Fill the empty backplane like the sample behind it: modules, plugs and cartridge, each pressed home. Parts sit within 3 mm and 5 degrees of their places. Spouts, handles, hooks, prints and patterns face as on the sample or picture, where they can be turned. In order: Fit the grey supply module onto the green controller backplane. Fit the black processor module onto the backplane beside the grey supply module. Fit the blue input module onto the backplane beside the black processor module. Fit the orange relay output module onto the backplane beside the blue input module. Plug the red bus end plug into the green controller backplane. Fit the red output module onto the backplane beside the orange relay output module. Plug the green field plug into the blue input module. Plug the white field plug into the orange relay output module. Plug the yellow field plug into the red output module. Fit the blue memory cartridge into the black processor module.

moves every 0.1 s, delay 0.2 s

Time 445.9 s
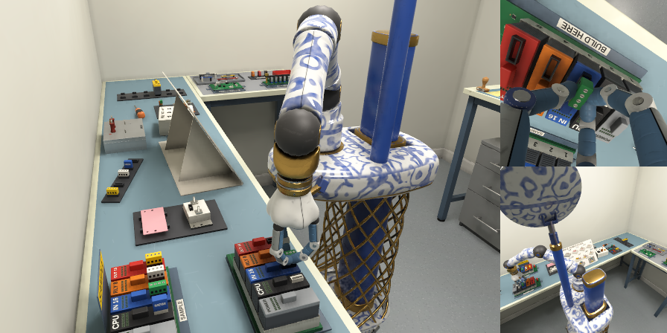C527 R518619393500600503529503404007t500485645i505508642m495508642e537526465

R500505500
R500505500
hold
hold
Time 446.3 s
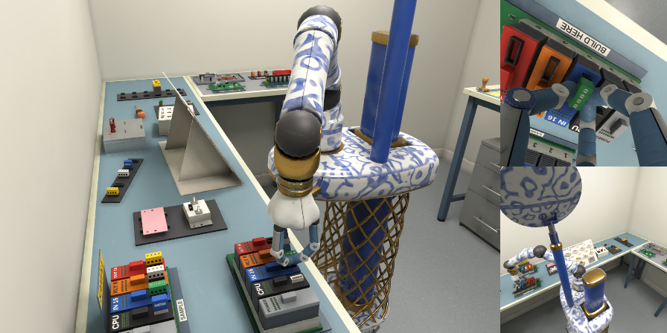C527 R518620393499600503529503404007t500485645i505508642m495508642e537526464

R500509500
R500513500
R500516500
R500518500
R500515500
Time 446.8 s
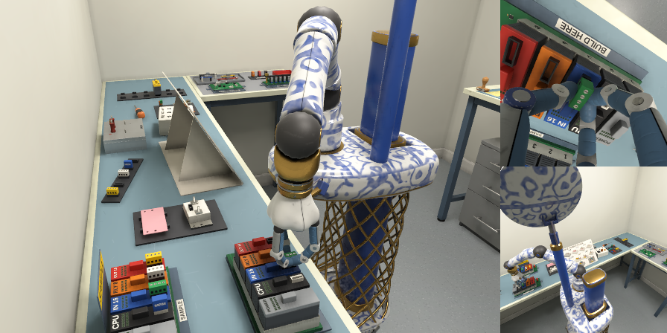C527 R518621393499600502529502404007t500485645i505509642m495509642e537527464

R500513500t500531479
R500509500
R500505500
R500501500
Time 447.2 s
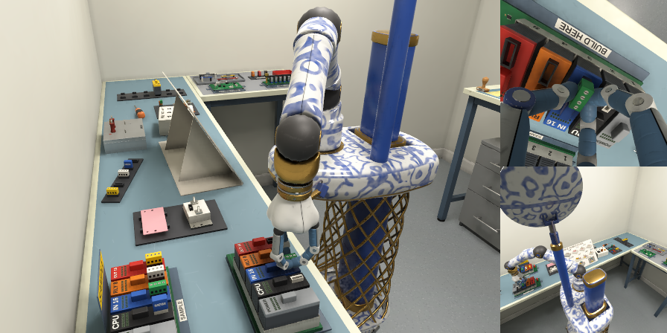C527 R518622393499600502529502404007t500486644i505509642m495509642e537527464

R500498500
R500498500
hold
hold
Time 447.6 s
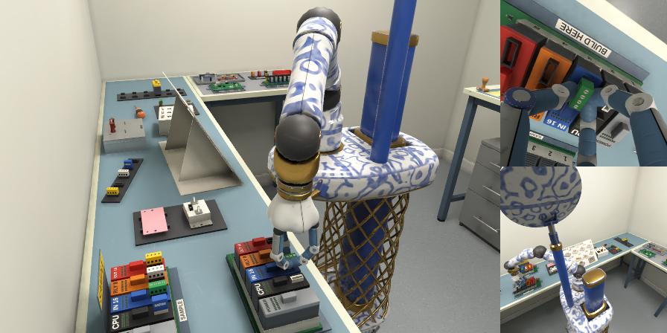C527 R518621393500600503529503404007t500486644i505509642m495509643e537527464

Rt500517491i484487487m517487487
Rt500501500i499500500m501500500
Rt500499500i501500500m499500500
Rt500499499i501501499m499501499
Rt500499499i501500499m499500499
Rt500499499i501501499m498501499
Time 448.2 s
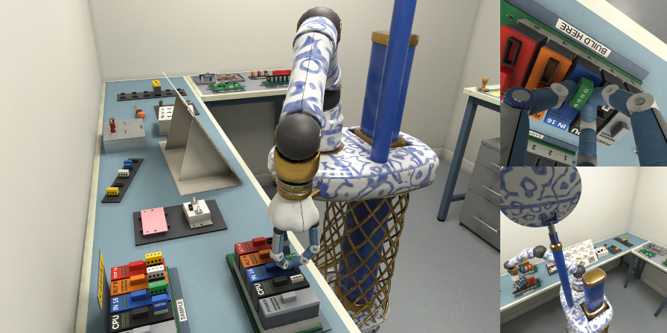C527 R518621393500600503529503404011t500483645i506510643m494510644e537527464

Rt500495501i508502502m492502502
Rt500493501i510502503m490502503
Rt500495501i510501503m490501503
Rt500499501i507500502
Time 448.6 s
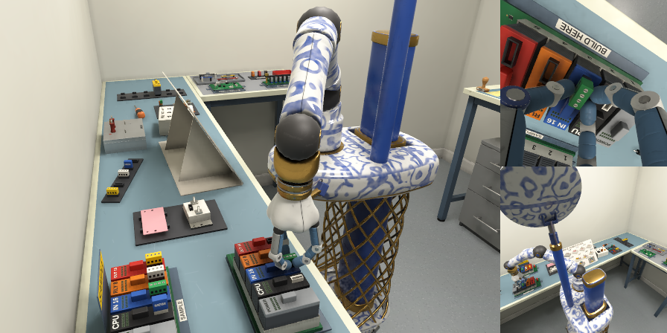C527 R518621393500600503529503404020t500479645i511512644m488512644e537527464

R500495500t500500501m496500501
R499485501
R495474506498500501500
R489463513495501502500i501500501
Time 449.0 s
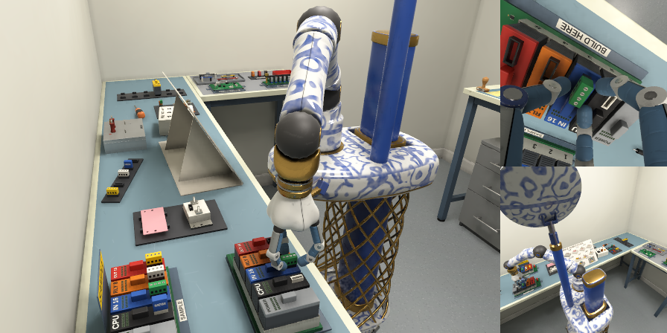C527 R518619393500600503529503404031t500476647i519512646m481512646e537527464

R480459523492502503500
R469461533489502504500e504460547
R463466540487503506500
R460472543488503507500
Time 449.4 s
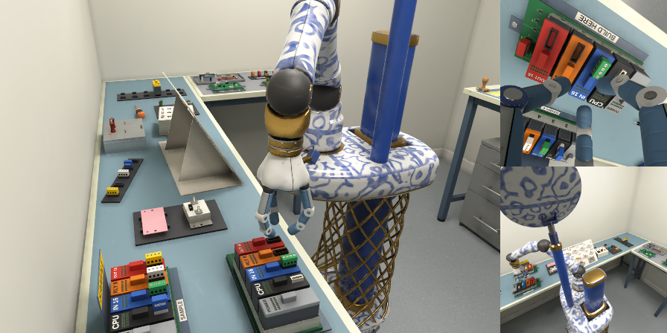C527 R511604400496600493528494404032t500476647i521512647m480512646e537516475

R459477545490503507500
R457481546492504508500
R457484546494504509500
R457487546495504509500
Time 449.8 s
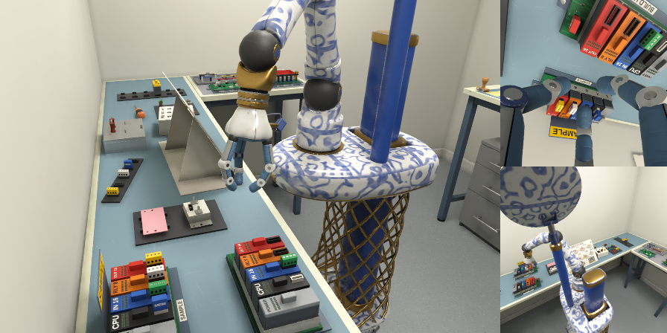C527 R493592419485596476525480405032t500476647i521512647m480512646e539501498

R456489546497504508500
R456491546500505507500
R455494546502505506500
R455496546503505505500
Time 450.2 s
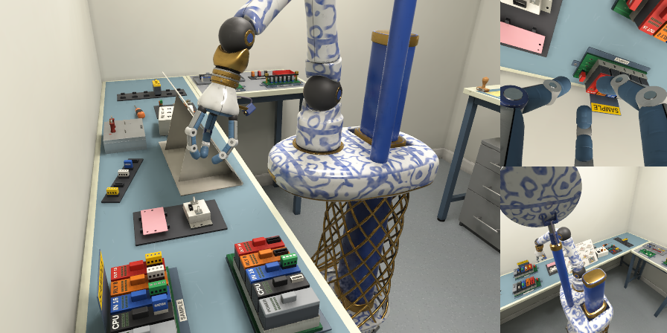C527 R474586439472591470522476405032t500476647i521512647m480512646e542496512

R455498546504505504500
R455500546505505502500
R455503546507504500500
R455505545507504498500
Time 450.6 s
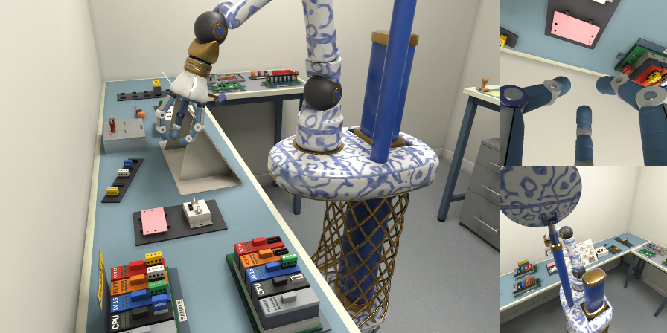C527 R454585460464590477516482403032t500476647i521512647m480512646e540496516

R455508544507505496500
R455512545507505494500
R455516544507504493500
R456520543507503491500e452526490
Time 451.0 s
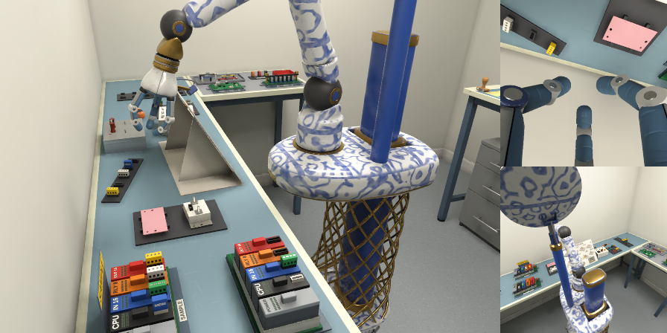C527 R434588480468594489509491401032t500476647i521512647m480512646e529499513

R458526542506503489500e448533492
R460533539505503488500
R464540535504503489500
R470547529503502490500
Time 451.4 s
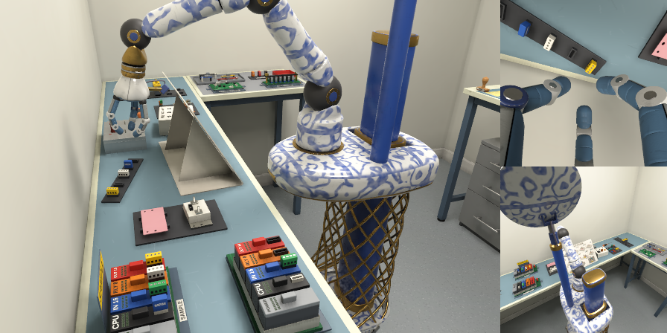C527 R415598500483599499504500400032t500476647i521512647m480512646e507511509

R477551522502501492500
R485550514501501495500
R492541507500501498500
R496529503
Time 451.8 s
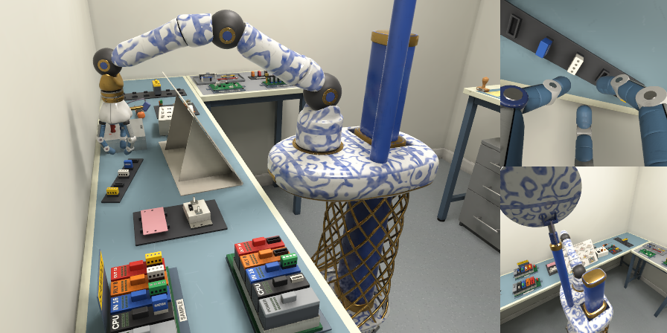C527 R404619512499600503501503400032t500476647i521512647m480512646e485532512

R498515502500500500500
R500506500
hold
hold
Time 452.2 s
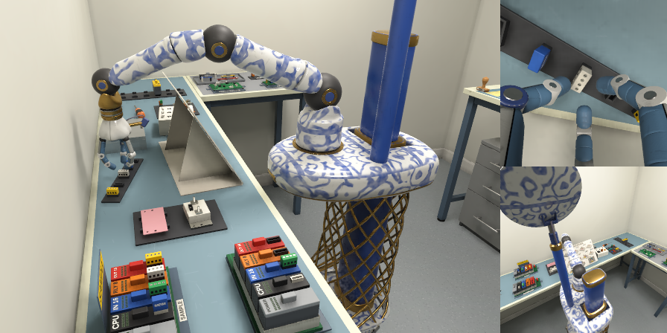C527 R403630513501600503501503400032t500476647i521512647m480512646e480541513

hold
R500508501500501501500
R501515502
R501516502
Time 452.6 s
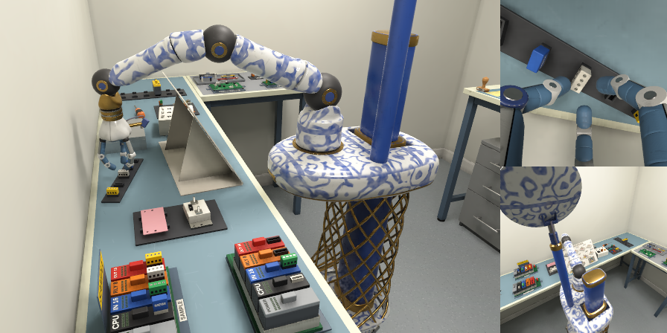C527 R402631513500600503501503400032t500476647i521512647m480512646e480541513

R500513501
R500508500
hold
hold
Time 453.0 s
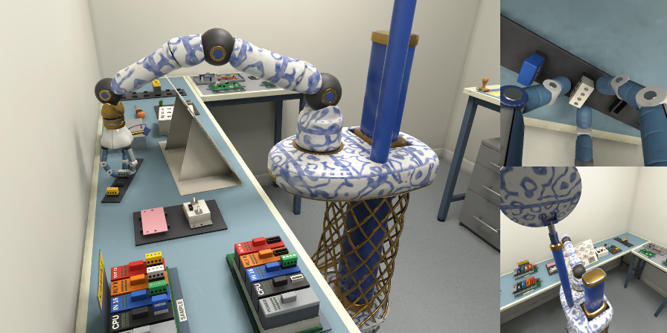C527 R403637514500600503500503400032t500476647i521512647m480512646e479543513

hold
Rt500505500i495497500m503497501
hold
Rt500505500i495497500m504497500
Rt500505500i495497500m505497500
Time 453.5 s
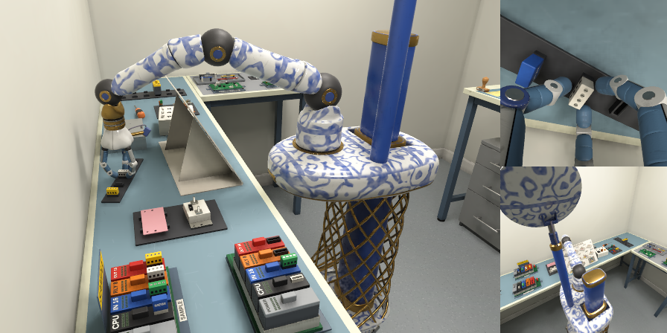C527 R403637514500600503500503400027t500479647i519511647m481511647e479544513

Rt500505500i495497500m506497500
Rt500506497i491495495m509495496
Rt500520489i475485482m524485483
Rt500531478i465478467m534479468
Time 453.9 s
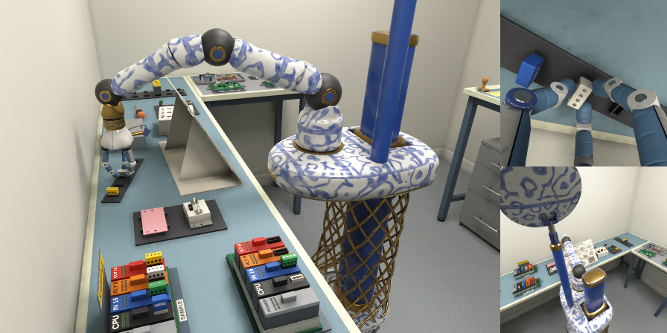C527 R403637514500600503500503400019t500482648i514509648m485509648e479544513

R500495500t500534475i468478467m532478467
R501486500t500534476i470478468m530478468
R502472498501500501500
R504459496500500502500
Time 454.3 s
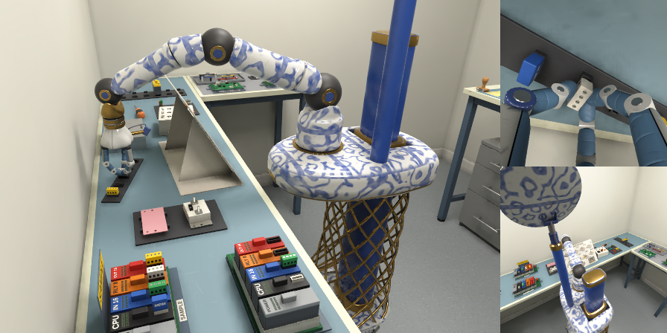C527 R403636514500600503500503400007t500485645i504508642m494508643e479543513

R508449493500500503500
R513443490499499504500e527462494
R518442484499499507500
R524447477498499509500
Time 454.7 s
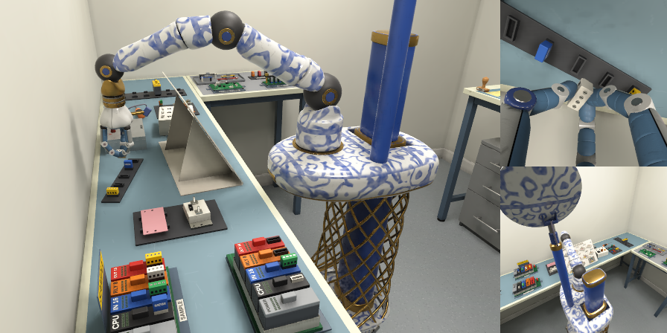C527 R405617511495600503500503400007t500485645i504508642m494508643e485533513

R531453472497498510500
R536460467497497511500
R540468463496497512500
R543476460495496511500
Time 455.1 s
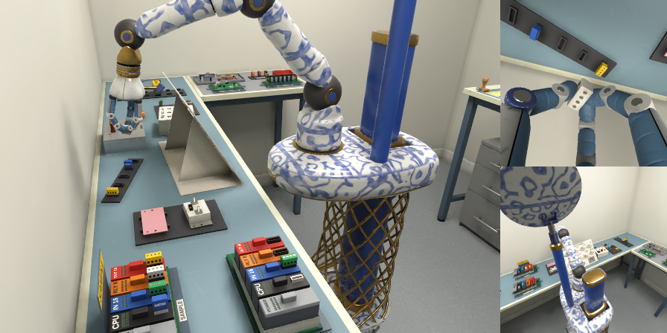C527 R416595500480598499502500400007t500485645i504508642m494508643e503513510

R545483458494496509500
R545489457493496507500
R545494457493496505500
R545498457494496503500
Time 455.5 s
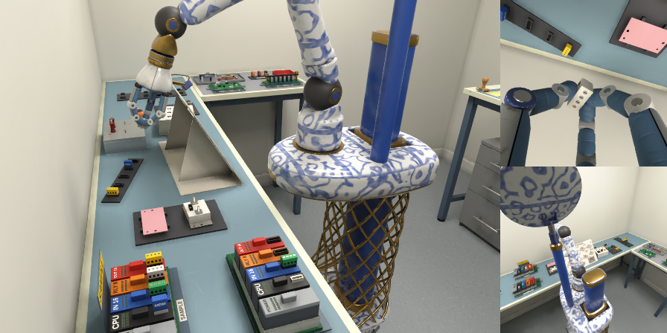C527 R435585482465593490509493401007t500485645i504508642m494508643e527500513

R545501456494495500500
R545504456495495498500
R545507456496495497500
R544510456497495495500
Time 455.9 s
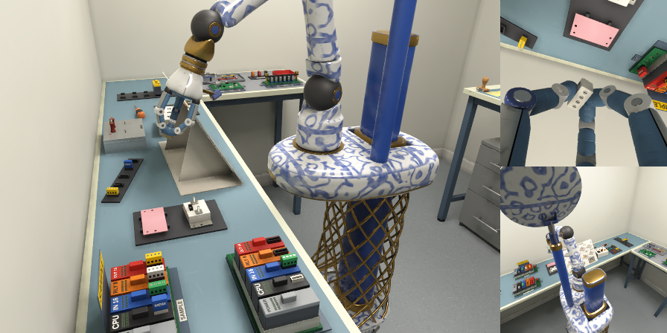C527 R454584462462590479516484403007t500485645i504508642m494508643e540496517

R544512456498495494500
R544514456500495493500
R543515457502496491500
R542517457504496491500
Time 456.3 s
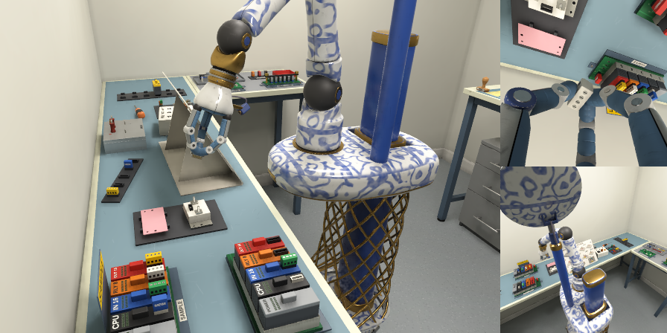C527 R474589443470592474521479404007t500485645i504508642m494508643e542496515

R542519457506496491500e495512464
R541521457508496491500
R541523458510496491500
R540526458511496491500
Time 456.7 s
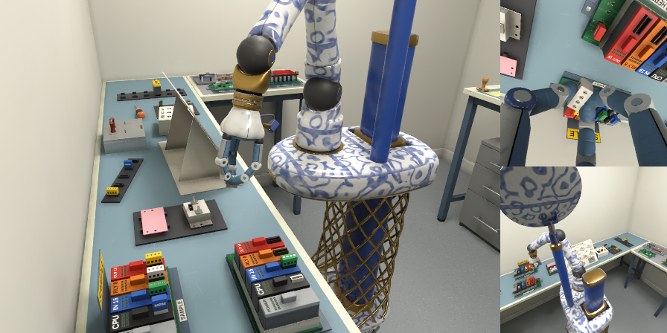C527 R494597424484597480524484404007t500485645i504508642m494508643e540499502

R536528462512497493500
R531530468511498495500
R522527478508498496500
R511521489504499498500
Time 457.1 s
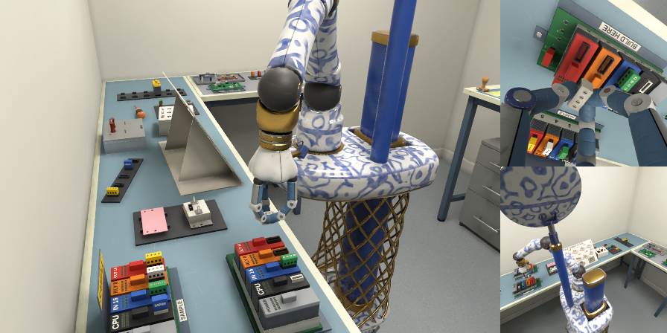C527 R511609407495600498528499404007t500485645i504508642m494508643e538510481

R504513496
R501505499500500500500
hold
hold
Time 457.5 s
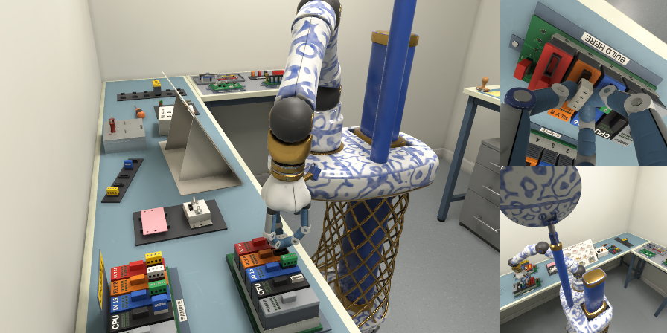C527 R515617402498600504529504404007t500485645i504508642m494508643e537519471

R500503501499498500500
R500506501499496500500
R500505500
R499504500
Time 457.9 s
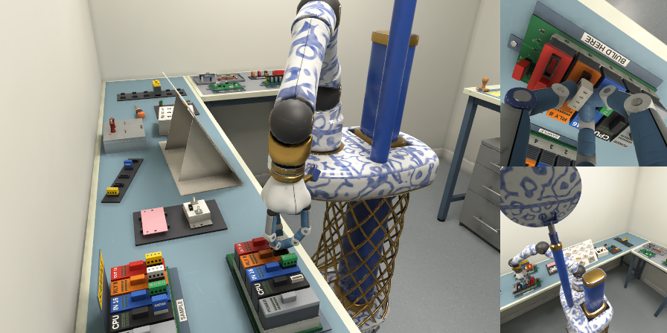C527 R515618402498600503531504405007t500485645i504508642m494508643e537519471

R500503501
R501503501
R501505500
R500506500
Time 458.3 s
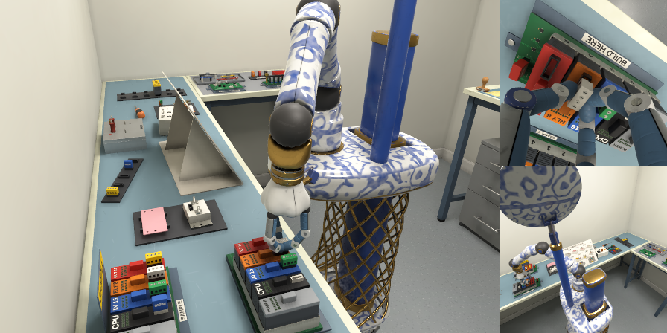C527 R515620402498600503532503405007t500485645i504508642m494508643e537520470

Ri471477469
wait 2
R500509500
R500514500
R500517500
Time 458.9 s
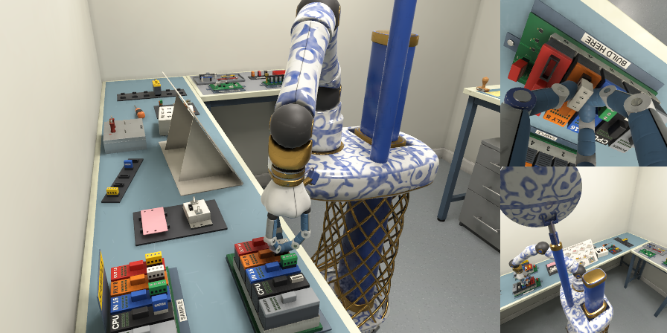C527 R515620402498600503532503405007t500485645i504508642m494508643e537520470

R499518500
Rt500532478
hold
R500510500
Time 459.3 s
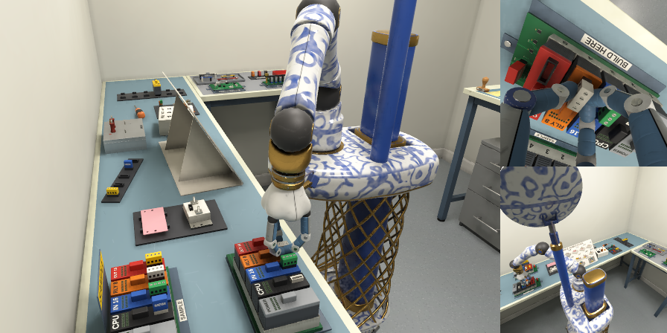C527 R516622402497600502532503405007t500485645i503509642m494508643e536521470

R500506500
R500502500
R500499500
R499499500
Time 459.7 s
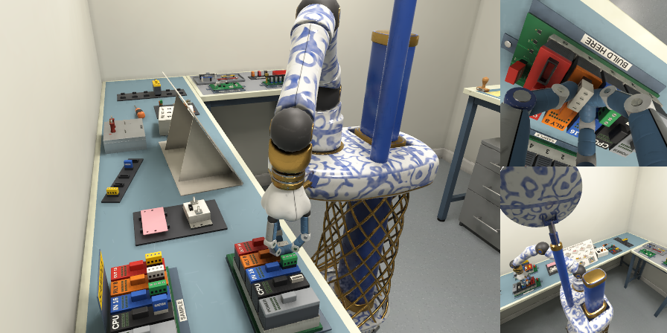C527 R516622402498600503532503405007t500485645i503509642m494508643e536521470

hold
R500499500
hold
Rt500525485i476482478m525482478
Rt500509496i491493494m509493494
Rt500499500i500500501m500501500
Ri501501500m499501500
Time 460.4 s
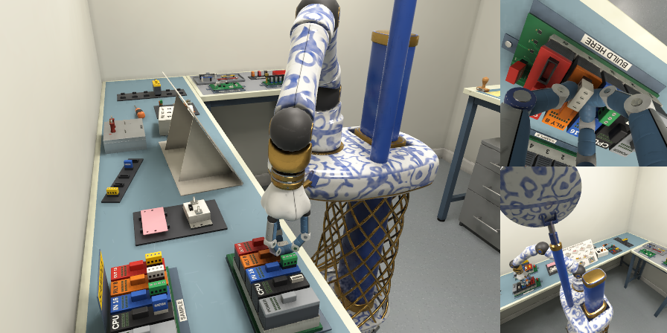C527 R516621402498600503532503405007t500485645i504509642m494509643e536520470

Rt500499499i501501499
Rt500499499i502500499m499500499
Rt500495499i507502500m495502500
Rt500493500i510502502m491502501
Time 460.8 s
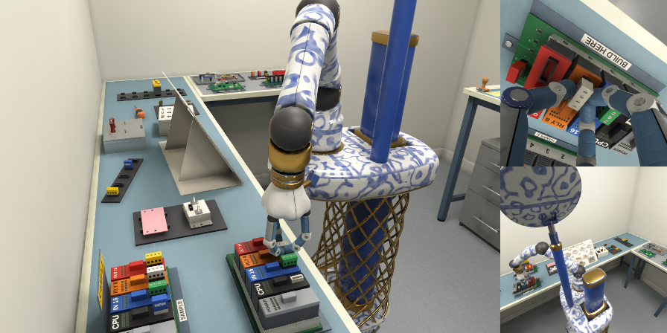C527 R516621402498600503532503405013t500482645i506511643m492510644e536520470

Rt500495501i511502503m491502502
Rt500499502i509501503m493501503
R500498500
R499491500i503500501m497500501
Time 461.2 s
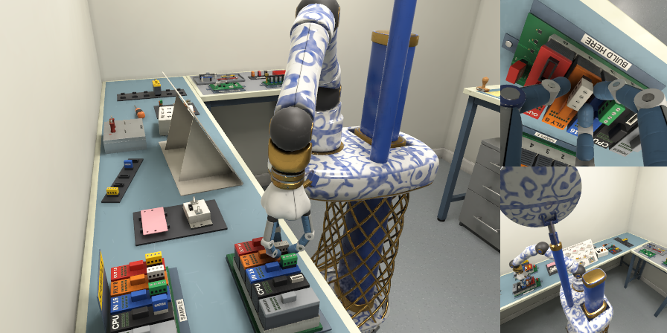C527 R515621402498600503532503405028t500476646i516512645m483512645e536520470

R497482502499500501500
R487476511495501502500
R475474521489502504500t500499500
R462479530485503506500
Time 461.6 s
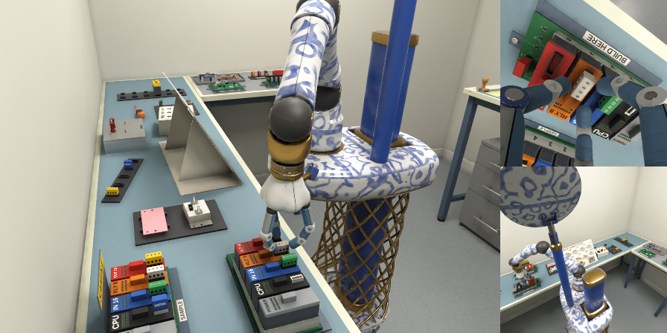C527 R514616403497600501532502405031t500477647i520512646m480512647e537519472

R454485536484504508500i501500500
R451491539486505509500
R450494539488505509500
R449496538491504509500
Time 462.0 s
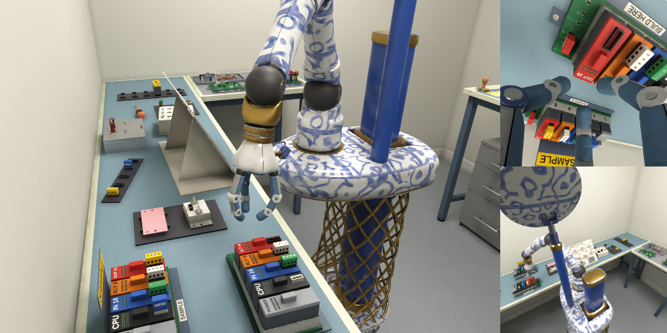C527 R497608416486597480528484405032t500476647i520512646m479512647e536506489

R450498538493504508500
R451500538496505507500
R450501538499506507500
R449503537501505505500
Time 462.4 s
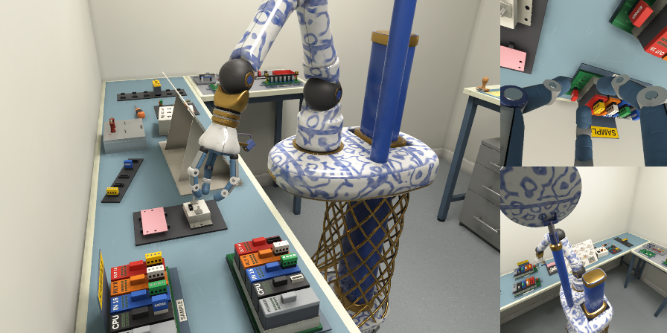C527 R474606433473591468524474406032t500476647i521512646m479512647e534501502

R449504536502505503500
R449505537503505501500e478508501
R449505537505505499500
R449507536506505496500
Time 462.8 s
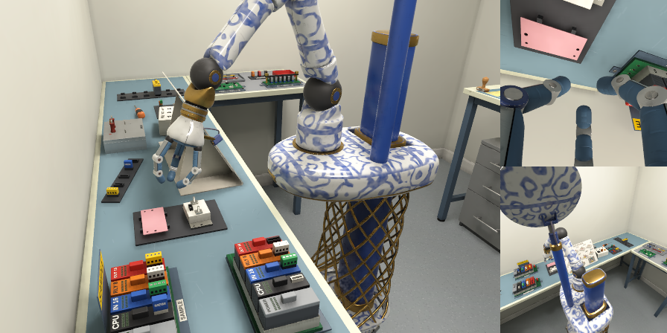C527 R451608450465590472518477404032t500476647i521512646m479512647e526502506

R449509537506505493500
R448511537507504491500
R449513536507504489500
R451518534507504487500
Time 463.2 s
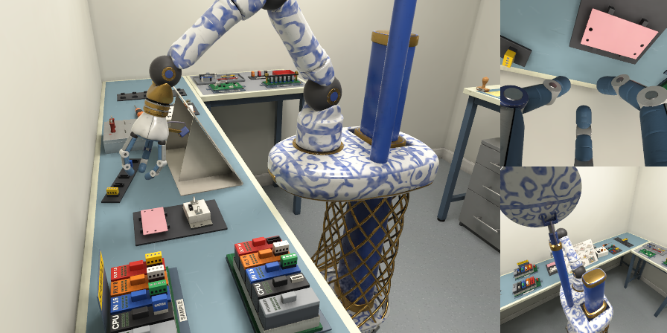C527 R429611466472594482510485402032t500476647i521512646m479512647e513508506

R452522532507504486500
R459527527505503487500
R470529520503502489500
R483525512502501494500
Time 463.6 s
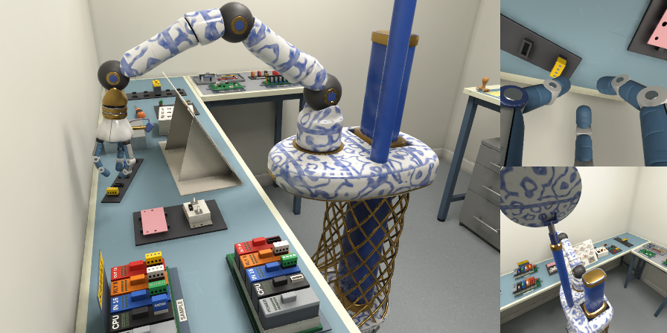C527 R408620481492599494502494400032t500476647i521512646m479512647e490527506

R493519504501501498500
R498509500
R499502500
hold
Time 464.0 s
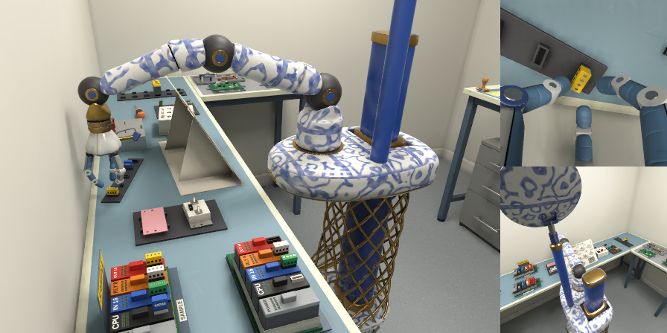C527 R403631486501600496500496400032t500476647i521512646m479512647e479547507

hold
R501507500
R501514500500499501500
R501515500
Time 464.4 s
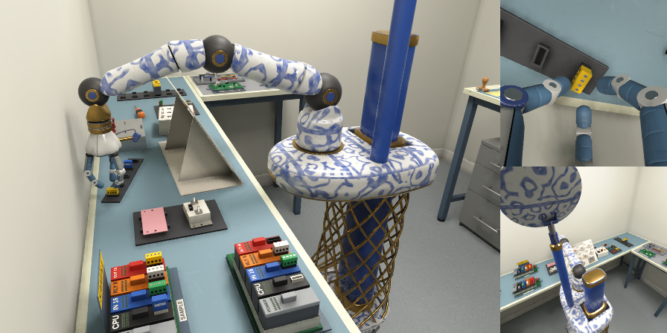C527 R402631486500600496500496400032t500476647i521512646m479512647e479547507

R500512500
R500507500
hold
hold
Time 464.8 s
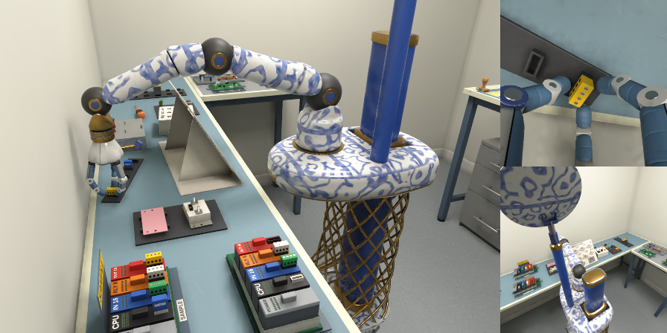C527 R403637486500600496501496400032t500476647i521512646m479512647e478549507

hold
Rt500506500i496498500m504497500
hold
Rt500506500i496497500m504497500
Rt500506500i496497500m505498500
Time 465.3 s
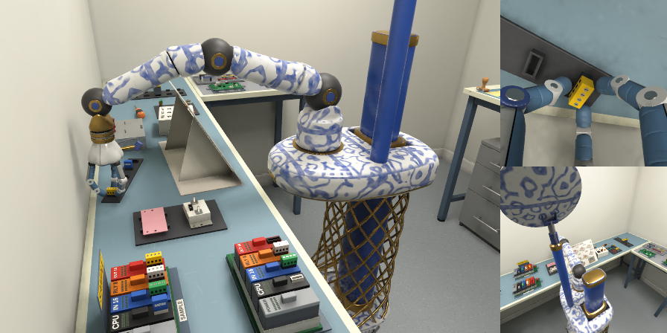C527 R403637486500600496501496400028t500479647i519511646m481511647e478549507

Rt500506500i496497500m505498500
Rt500507497i493496497m508495496
Rt500520488i477486484m523485483
Rt500531478i465479469m535478468
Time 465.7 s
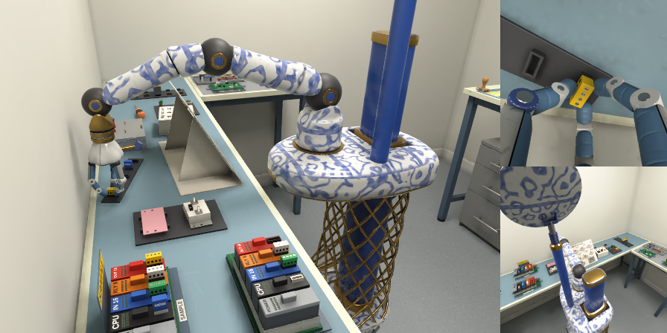C527 R403637486500600496501496400020t500483648i516510647m485510648e478549507

R501495500t500534474i468478469m535476465
R501487500t500531478i475480475m526479474
R506477497t500526483i480483481m521482481
R514468491500499500500t500524485i482484484m519483483
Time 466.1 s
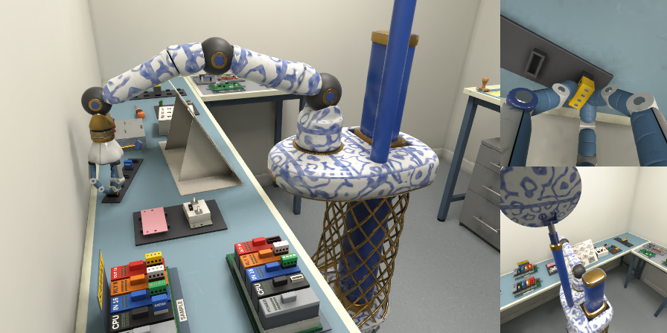C527 R403636486500600496501496400008t500485646i505509642m495509642e478548507

R524464484501498500500
R535466476501497500500t500526484i480483482m521482481
R543472472501497500500t500529481i477481478m524480477
R547477469501497499500t500531478i474479474m527479473
